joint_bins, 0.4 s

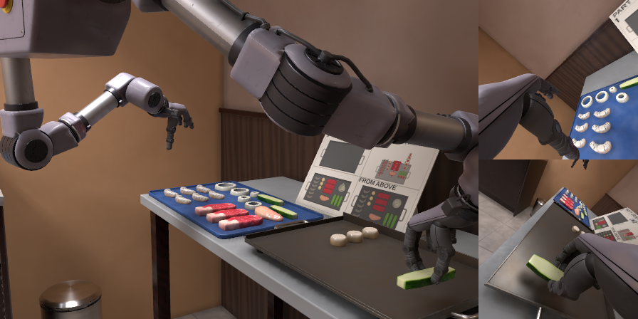R joints 5 54 63 93 -80 -95, 360 -575 935, 1 0 -100, 40 92 1, 23, tips 15 28 124, 22 65 125, 5 66 125, -12 43 55, -28 40 51. L joints -3 2 125 157 62 -166, 513 236 1088, 39 28 -88, -86 -23 -45, 96, tips 15 12 123, 26 -105 124, 5 -106 125, -16 -106 122, -40 -102 103. Torso joints 622. Base. Camera -418 -838 1261, 74 66 -17, 67 -75 0

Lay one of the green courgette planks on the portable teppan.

156 111 82 102 109 85 22 128 128 128 128 128 128 128 128 128 128 128 128 128 128 128 128 128 128 128 128 128 255 128 128 128 128 128 128 128 128 128 128 128 128 128 128 128 128 128 128 128
